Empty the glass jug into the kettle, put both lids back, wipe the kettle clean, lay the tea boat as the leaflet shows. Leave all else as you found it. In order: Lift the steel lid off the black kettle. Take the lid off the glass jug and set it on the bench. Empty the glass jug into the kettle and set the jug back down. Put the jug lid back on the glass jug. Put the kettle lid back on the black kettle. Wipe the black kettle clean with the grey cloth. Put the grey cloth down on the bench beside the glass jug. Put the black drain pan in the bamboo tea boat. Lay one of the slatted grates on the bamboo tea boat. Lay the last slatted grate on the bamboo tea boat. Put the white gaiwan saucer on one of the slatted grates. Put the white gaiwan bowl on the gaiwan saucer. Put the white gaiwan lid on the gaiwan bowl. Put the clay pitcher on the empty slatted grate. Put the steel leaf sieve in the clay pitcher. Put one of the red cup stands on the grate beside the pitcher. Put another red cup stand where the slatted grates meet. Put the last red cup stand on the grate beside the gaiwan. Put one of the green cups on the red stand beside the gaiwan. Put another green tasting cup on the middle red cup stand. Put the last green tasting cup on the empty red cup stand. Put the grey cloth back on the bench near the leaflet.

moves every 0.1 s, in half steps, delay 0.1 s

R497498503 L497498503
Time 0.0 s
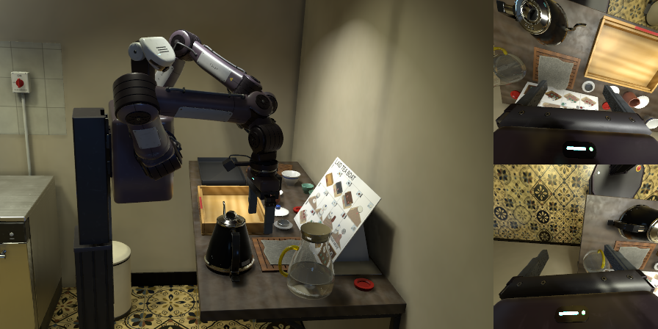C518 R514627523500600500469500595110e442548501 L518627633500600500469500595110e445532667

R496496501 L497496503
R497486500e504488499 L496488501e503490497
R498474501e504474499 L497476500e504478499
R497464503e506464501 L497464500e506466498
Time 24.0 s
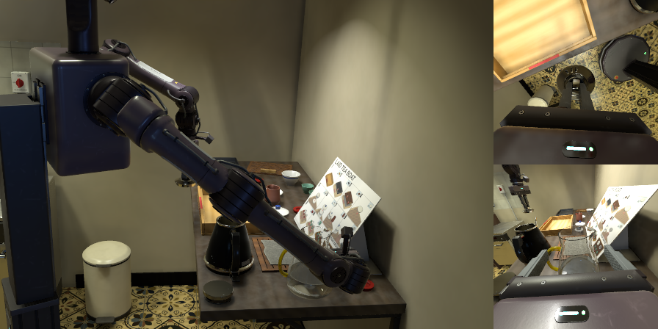C518 R559653547481518597598500519110e498590475 L450649661500600500467500406013e385544663

R492500525
R488504548
R485508558
R485508558501500502500
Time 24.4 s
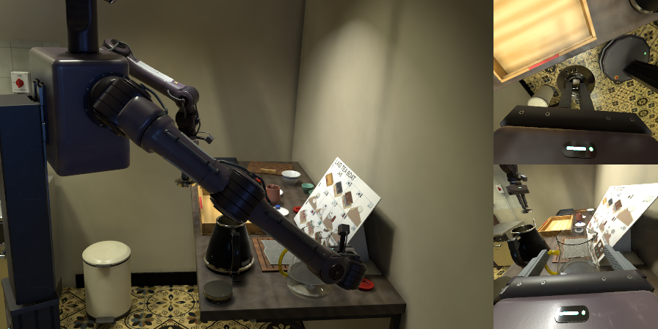C518 R558654554481518597598500519110e499590477 L450649661500600500467500406013e385544663

R486506552
R488504546
R489502534
R492500522
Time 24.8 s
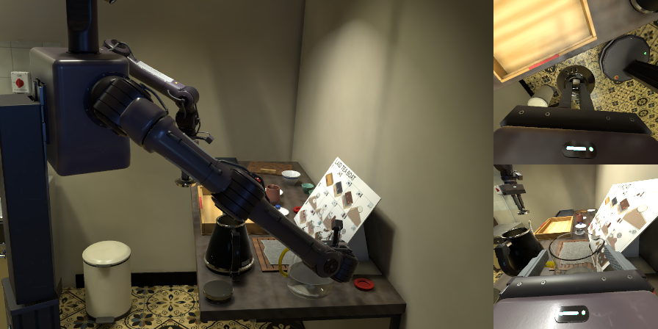C518 R556656566481517597598501519110e499593484 L450649661500600500467500406013e385544663

R493500511
R496498501
hold
R497496497502502499460
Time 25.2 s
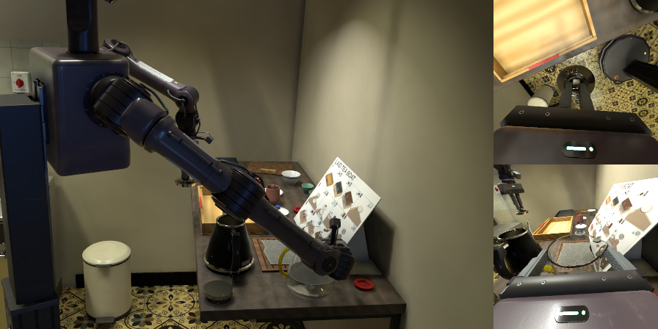C518 R555657568481517597598501519110e499593485 L450649661500600500467500406013e385544663

R496496498502500499460
R496498498500500500460
hold
hold
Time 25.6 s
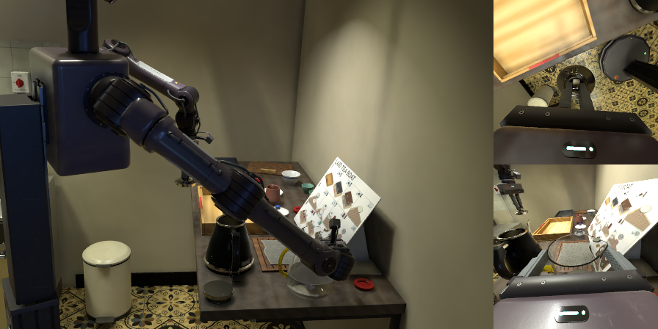C518 R555657568482517597598500518103e499593485 L450649661500600500467500406013e385544663

R496496498500500500460
R496496498500500500460
R496496498500500500490
R496496498500500500490
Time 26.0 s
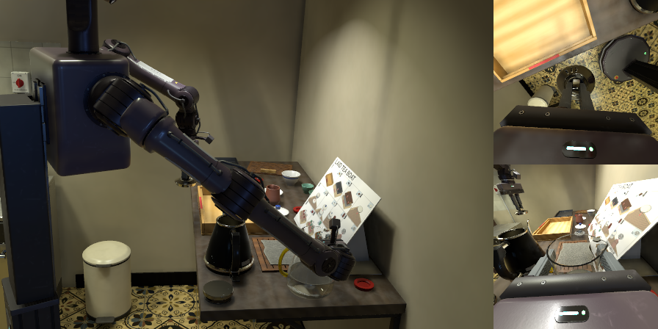C518 R555657568482517597598500518084e499593485 L450649661500600500467500406013e385544663

R496496498500500500490
hold
hold
hold
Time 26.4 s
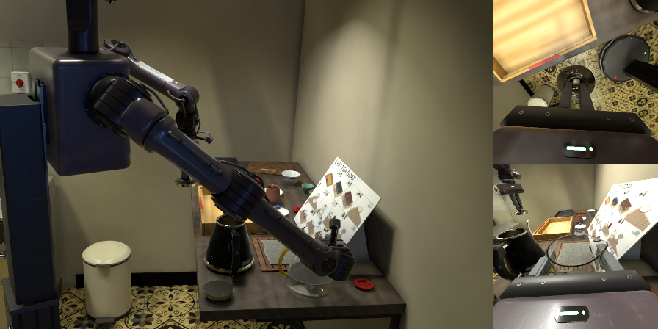C518 R555657568482517597598500518084e499593485 L450649661500600500467500406013e385544663

hold
hold
hold
hold
